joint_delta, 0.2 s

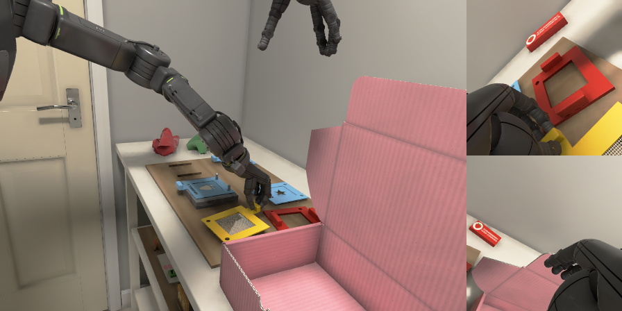R joints 124 14 -110 87 88 -69 74, 575 7 1271, 0 0 -100, 100 0 0, 81, tips 13 -10 103, 18 89 104, 3 90 105, -11 90 102, -24 88 86. L joints 69 35 -100 88 31 -64 94, 583 177 909, 1 0 -100, -95 -32 -1, 6, tips 15 -33 104, 19 -52 104, 2 -51 104, -11 -62 102, -23 -64 92. Torso joints 849. Base. Camera 405 -477 1262, 17 93 -33, 99 -15 7

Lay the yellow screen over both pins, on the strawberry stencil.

L539522511548536463481494t501482492i499509497m501507497r500500500l500500500 B500500500
